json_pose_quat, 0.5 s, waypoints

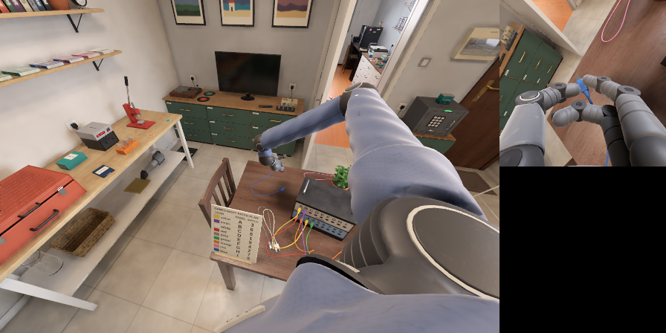R 738 -675 940, 27 -66 -70, -83 21 -51, 0, tips 0 -16 168, 15 9 175, -15 -25 119. Base. Camera 127 -54 1733, 61 -39 -69, -54 -84 0
{"arm": {"position": [0.738, -0.675, 0.940], "rotation": [0.073, 0.502, -0.775, 0.378], "gripper": 0.000, "thumb": [0.000, -0.016, 0.168], "index": [0.015, 0.009, 0.175], "middle": [-0.015, -0.025, 0.119]}, "base": [0.000, 0.000, 0.000]}

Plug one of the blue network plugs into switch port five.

{"arm": {"position": [0.728, -0.659, 1.048], "rotation": [-0.038, 0.596, -0.700, 0.391], "thumb": [0.000, -0.007, 0.163], "index": [0.015, -0.002, 0.170]}}
